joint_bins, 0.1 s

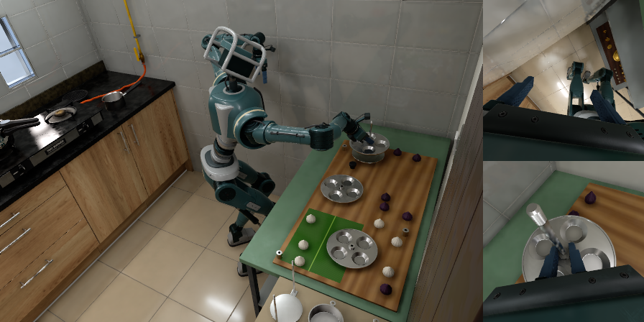R joints 110 54 -123 109 -131 51 77, 581 -271 102, 71 -4 -71, -5 -100 0, 21. L joints 13 116 21 132 132 -96 47, 251 299 267, 0 0 -100, 0 -100 0, 110. Torso joints 294. Base. Camera -265 -1489 1143, 15 78 -61, 95 -27 -12

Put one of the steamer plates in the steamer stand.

123 127 128 126 123 126 132 0 128 128 128 128 128 128 128 255 128 128 128 128
